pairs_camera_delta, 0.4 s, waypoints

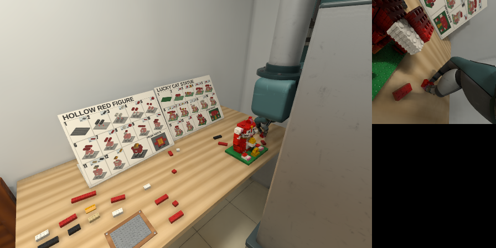R 419 47 966, 35 75 56, -41 -42 81, 2, tips 15 34 125, 16 57 126, 6 44 72. Base. Camera 533, -3 -88 -47

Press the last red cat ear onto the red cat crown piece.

position x=+0 y=+0 z=+0 rotation rx=-1.6 ry=+3.1 rz=+7.0 grip=-1 thumb thumb_x=+0 thumb_y=+4 thumb_z=-1 index index_x=+1 index_y=-4 index_z=-1 middle middle_x=+0 middle_y=+0 middle_z=-3 | base forward=+0 left=+0 turn_left=+0.0
